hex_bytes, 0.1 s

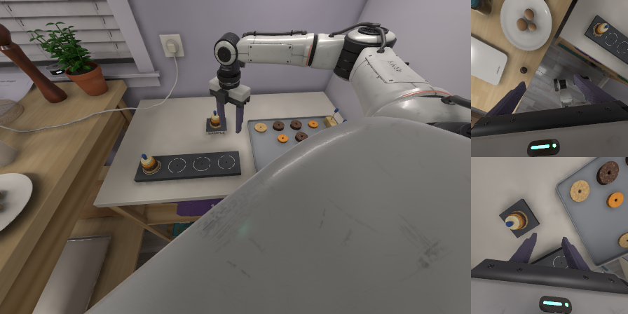R -20 430 477, 0 100 0, 82 0 -58, 66. L -419 199 30, 0 100 0, 74 0 67, 128. Base. Head -42 53. Camera 516, 0 80 60, 100 0 0

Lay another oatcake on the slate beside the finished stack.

90E8858398008008007BD800800800800800800000800800800800800
